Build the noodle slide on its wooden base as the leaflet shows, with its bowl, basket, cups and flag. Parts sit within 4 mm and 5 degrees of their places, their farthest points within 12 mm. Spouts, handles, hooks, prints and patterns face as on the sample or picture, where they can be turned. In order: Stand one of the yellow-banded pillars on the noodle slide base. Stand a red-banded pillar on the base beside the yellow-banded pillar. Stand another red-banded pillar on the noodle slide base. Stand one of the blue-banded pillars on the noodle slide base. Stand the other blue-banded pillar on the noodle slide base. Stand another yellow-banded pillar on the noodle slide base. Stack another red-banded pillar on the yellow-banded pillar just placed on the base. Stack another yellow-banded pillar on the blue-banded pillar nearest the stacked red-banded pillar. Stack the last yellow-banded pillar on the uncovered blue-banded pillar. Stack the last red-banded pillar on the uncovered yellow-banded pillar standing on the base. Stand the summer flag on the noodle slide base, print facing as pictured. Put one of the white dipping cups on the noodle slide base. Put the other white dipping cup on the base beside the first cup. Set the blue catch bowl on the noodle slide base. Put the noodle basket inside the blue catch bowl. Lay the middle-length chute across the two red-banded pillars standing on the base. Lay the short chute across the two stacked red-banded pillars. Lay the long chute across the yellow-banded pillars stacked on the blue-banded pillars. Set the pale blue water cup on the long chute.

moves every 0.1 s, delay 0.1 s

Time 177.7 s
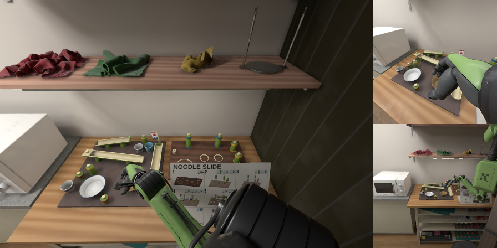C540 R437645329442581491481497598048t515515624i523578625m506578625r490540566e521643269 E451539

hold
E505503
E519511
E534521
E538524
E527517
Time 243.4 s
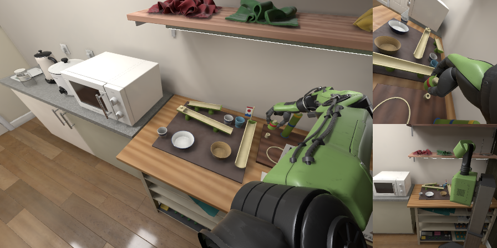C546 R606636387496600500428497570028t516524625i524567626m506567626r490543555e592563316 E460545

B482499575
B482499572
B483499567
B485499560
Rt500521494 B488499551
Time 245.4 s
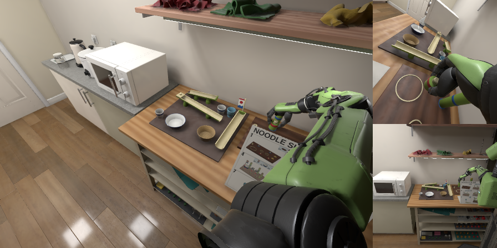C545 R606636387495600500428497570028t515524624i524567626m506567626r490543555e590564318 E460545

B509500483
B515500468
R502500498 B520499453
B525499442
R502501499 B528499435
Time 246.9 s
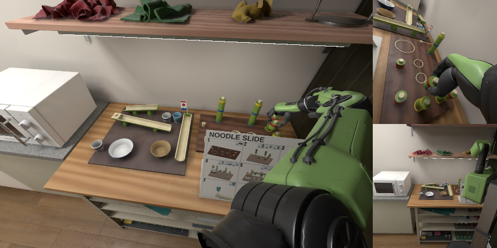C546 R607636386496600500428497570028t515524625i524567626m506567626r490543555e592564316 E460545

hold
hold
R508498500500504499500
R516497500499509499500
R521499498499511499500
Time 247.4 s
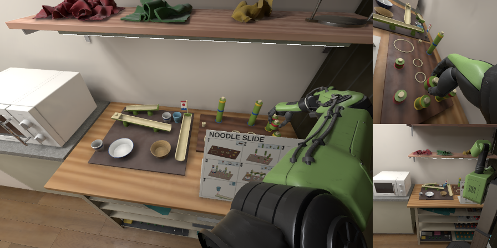C546 R610636387497600499433498574028t515524625i524567626m506567626r490543555e592564316 E460545

R521503497500511498500
R515510497501509498500
R507515498501506498500
R502510499
R500503500500501499500
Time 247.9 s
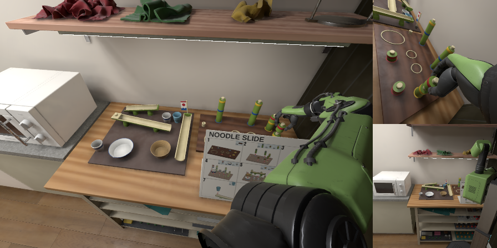C546 R617640385499600500444500583028t515524625i524567626m506567626r490543555e594566314 E460545

hold
hold
R499501500
R499503499
R500504499501501500500
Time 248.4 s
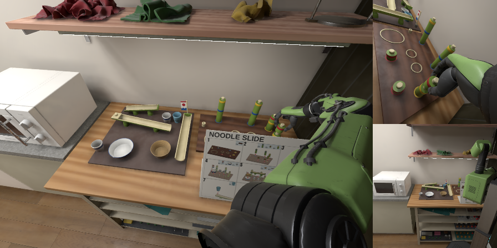C546 R617641385500600500444500583028t515524625i524567626m506567626r490543555e594566313 E460545

R500505500501503500500
R500507500500504500500
R500508499500504500500
R499508499500504500500
R499508500500504500500
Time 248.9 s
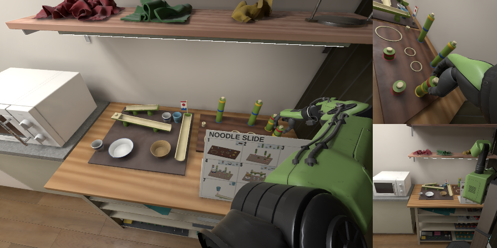C546 R617645385500600500450499586028t515524625i524567626m506567626r490543555e595567312 E460545

R500508500500504500500
R500509500500504500500
hold
hold
R500502500t501516496i499491498m500493498
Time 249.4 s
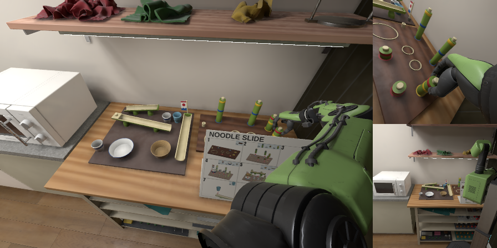C545 R617647386500600501454499589028t515524625i524567626m506567625r490543555e595568312 E460545

R500500500500498500500t500506499i500497499m500498499
Rt500499500i500501500m500501500
R499500500t500498500i500502500m500502500
R499496499500497500500t500497500i499503500m500503500
R499490499500495500500t500496500i500504500m500504500
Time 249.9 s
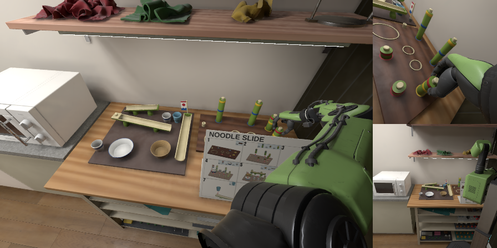C546 R617647385500600500452499588032t516522625i524569626m506569626r490543555e595568312 E460545

R500481501500493500500t500492500i500510500m500509500r500498504
R498474502499491501500t500495500r500497506
R488471505499491504500i500505500r500498508
R478471509499492507500
R472481510498496508500r500500504
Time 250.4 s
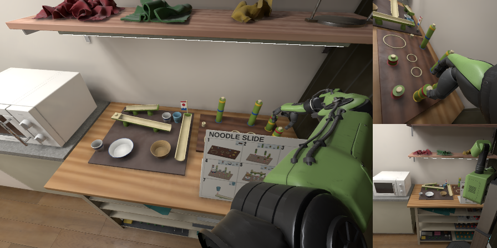C546 R612633388494600499439497579048t515515625i524578626m506578626r490541563e592564316 E460545

R471492509498499508500r500500503
R482498505499500505500
R494500501
hold
hold
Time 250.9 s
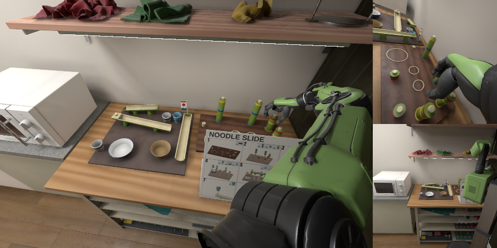C546 R604631390487599497438494578048t515515625i524578626m506578626r490541566e591563317 E460545

hold
hold
B499500503
B497500512
B495500524
R498499500 B492500537
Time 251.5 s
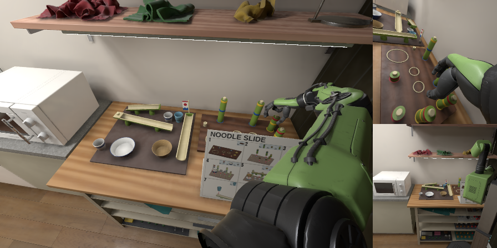C546 R604632390487599497438494578048t515515625i524578626m506578626r490541566e592563317 E460545

B489500548
R498499501 B487499558
B486499566
B484499571
R499500500 B483499573
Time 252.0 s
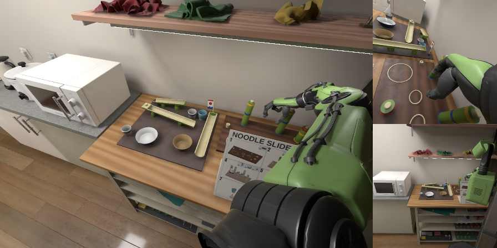C546 R603631390487599497438494578048t515515625i524578626m506578626r490541566e591563317 E460545

R499500499500499500500 B483499575
B484499575
R500499500500500500500 B484499571
B485499565
B487499558
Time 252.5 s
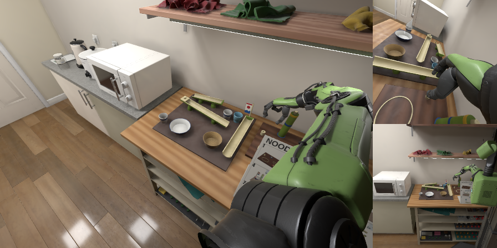C546 R603631390487599497438494578048t515515625i524578626m506578626r490541566e593562316 E460545

R501500499 B489499549
B492499538
B494499526
R501500499 B497500514
R502500499 B502500505
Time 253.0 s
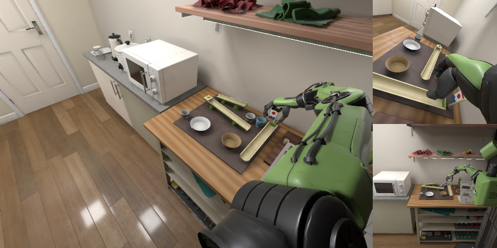C546 R603631390487599497438494578048t515515625i524578626m506578626r490541566e591563317 E460545

B512500503
B524500507
B536500512
B546500516
B554501519
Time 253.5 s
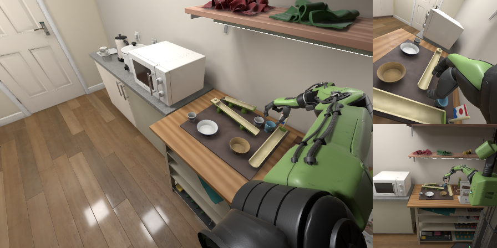C545 R604631390487599497438494578048t515515625i524578626m506578626r490541566e591563317 E460545

B560501521
B563501520
B562501520
R499500500 B560501520
R500499499 B555501517
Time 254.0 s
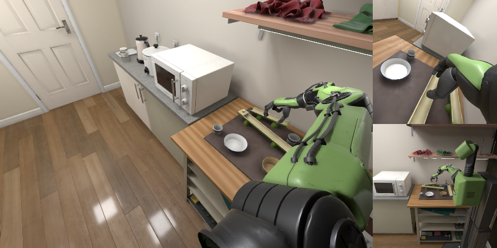C546 R604632390487599497438494578048t515515625i524578626m506578626r490541566e591563317 E460545

R501499498 B547501514
B537500512
B526500508
B514500505
R502499498 B505500499
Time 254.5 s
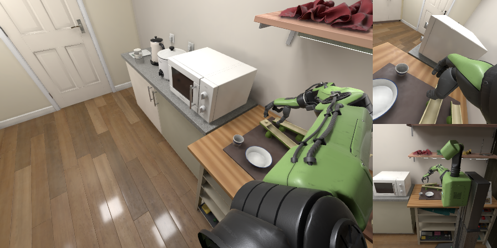C546 R604632390487599497438495578048t515515625i524578626m506578626r490541566e593563316 E460545

B502500489
B505500477
R501500500 B509500465
B511500455
R500500500 B513499447
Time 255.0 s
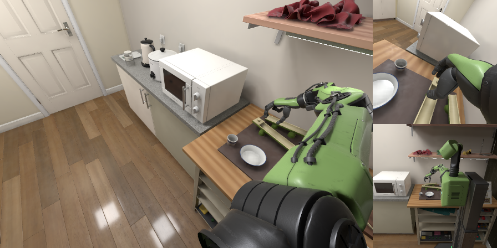C546 R604631390487599497438494578048t515515625i524578626m506578626r490541566e591563317 E460545

B516499440
R502500499500501500500 B518499434
B518499429
R500500500 B519499425
B520499423
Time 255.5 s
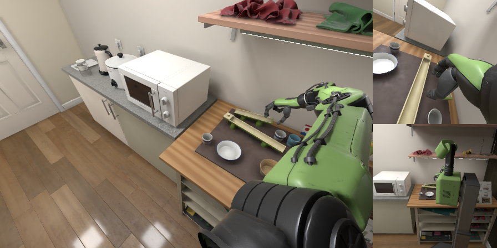C546 R604631390487599497439494579048t515515625i524578626m506578626r490541566e589563319 E460545

B520499422
B519499424
B519499428
B518499432
B516499438
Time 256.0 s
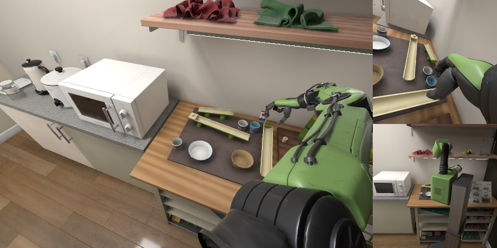C546 R604631390487599497439494579048t515515625i524578626m506578626r490541566e589563319 E460545

R499500500 B513499447
B511499456
R499499500 B509499466
R498499500 B506500477
B503500489
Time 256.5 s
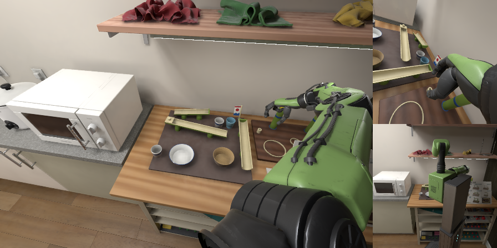C546 R604631390487599497439494579048t515515625i524578626m506578626r490541566e591563317 E460545

R498499501
hold
hold
R500500499
hold
hold
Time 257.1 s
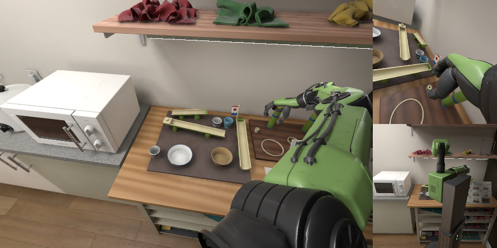C546 R604631390487599497438494579048t515515625i524578626m506578626r490541566e591563317 E460545

Ri500501500m500499499
Rt499494501i498508501m499489495
Rt499484501i495518501m499474480
Rt500477499i495523499m500468461
Rt501479497i494519496m500479461
Ri495510496m501491473
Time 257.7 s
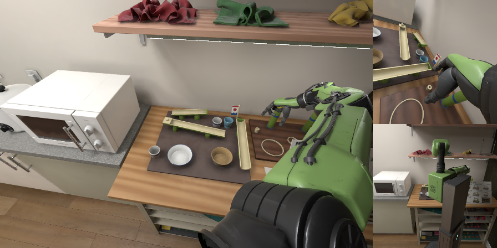C546 R604631390487599497438494579064t515494625i518600626m505545589r490541566e591563317 E460545

Ri497505498m501498486
Rt500498500
Rm500500496
hold
hold
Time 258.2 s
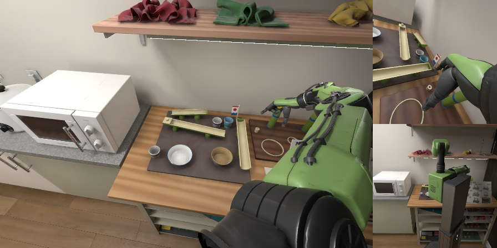C546 R604631390487599497438494579071t515488623i515604624m506544575r490541566e591563317 E460545

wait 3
R495505508500505499500t500506501i500498501
R490510516500510498500t500515501i500489501
R487514521501512497500t500515501i500488501
R485516523503514496500t500512500i500488500
R485515524505513496500t500512500i500490500
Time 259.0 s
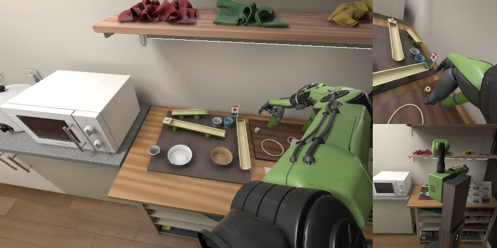C546 R599636397490599499451495587051t516502625i515592626m506544575r490541566e590561319 E460545

R485512523508512495500t499513500i499489500
R486510522510510495500t500513500i500489500
R486508520512509494500t500511500i500489500
R487506518513509494500t500509500i500488500
R489503516513508494500t500508500i500488500
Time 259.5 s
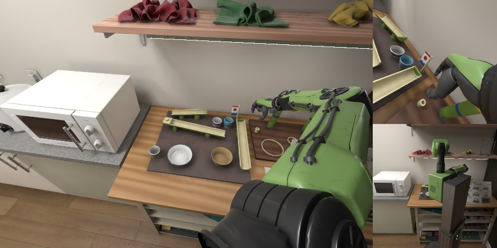C546 R592642409499599515467486593028t515518625i515578626m506544575r490541566e590561319 E460545

R490501514513508493500t500504500i500494500
R490499512513509493500t500503500i500495500
R490497510513511494500t500501499i500496499
R491496509512512494500t501507498i501490497m500500498r500500499
R492495507510513494500t500502500i500500499m501500500r500499500
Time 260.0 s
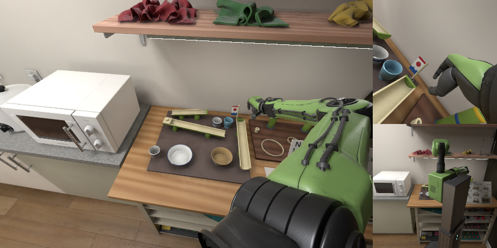C546 R586642417517591539482464592014t515526624i515565625m506544574r490541566e593570314 E460545

R492494507509515495500m500500501
R492494507507517496500i499505501m500500501
R492494507503518497500
R493494507500518498500
R494493507497518499500
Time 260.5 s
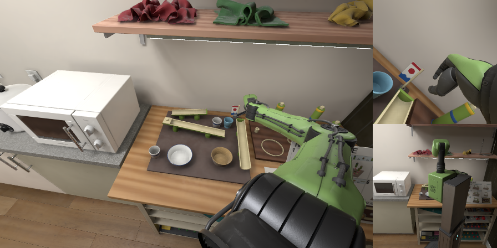C546 R583639420535584542504454589012t515528624i515566625m506544575r490540566e589585312 E460545

R495492506494517500500
R495492505491516500500
R495492504488514501500
R495491504486511502500
R495491505485508503500
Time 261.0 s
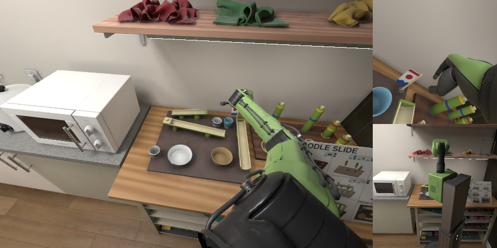C546 R580636423544589513534470589013t515527624i515566625m506544574r490540566e567597323 E460545

R495491505484504504500
R494491507484497503500
R494492509486492502500
R493496511490488501500
R492501511495487499500
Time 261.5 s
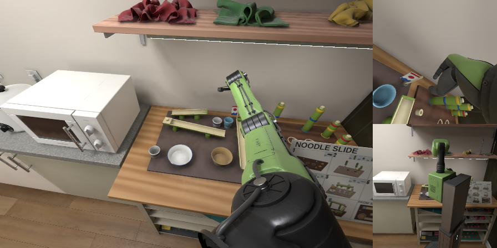C546 R577632425540591489534496594013t515527624i515566625m506544574r490540566e554590333 E460545

R493506509498488497500
R496508507499491497500
R498506504500495499500
hold
hold
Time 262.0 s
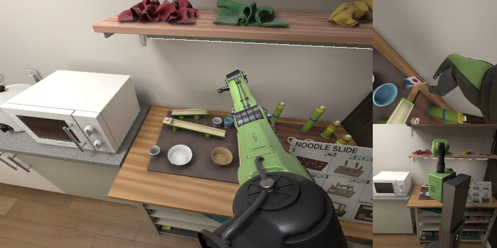C546 R574635429544589492516501599013t515527624i515566625m506544574r490540566e549587336 E460545

hold
R500507499
R499514499501500500500
R499517499501499500500
R500515500500498500500
